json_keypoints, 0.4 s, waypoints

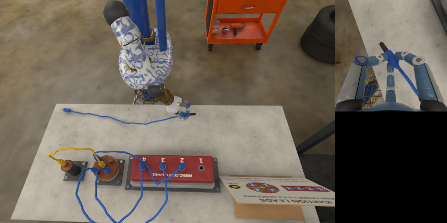R 429 283 125, -1 54 -84, 56 -70 -45, 18, tips 0 -17 144, 17 8 146, -15 6 146. Base. Camera 960 234 1014, -52 -4 -85, -2 100 -3
{"arm": {"points": [430.1, 218.3, 226.2, 418.2, 295.9, 133.4, 439.5, 269.4, 116.3], "thumb": [0.0, -16.6, 144.2], "index": [16.8, 7.8, 145.7], "middle": [-14.6, 6.3, 145.9]}, "base": [0.0, 0.0, 0.000]}

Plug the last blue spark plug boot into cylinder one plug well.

{"arm": {"points": [469.9, 238.1, 253.6, 464.8, 298.3, 149.3, 482.9, 284.7, 143.1], "thumb": [0.0, -9.8, 141.1], "index": [-3.9, -0.1, 134.3], "middle": [7.4, 2.3, 134.8]}, "base": [0.0, -0.3, 0.000]}
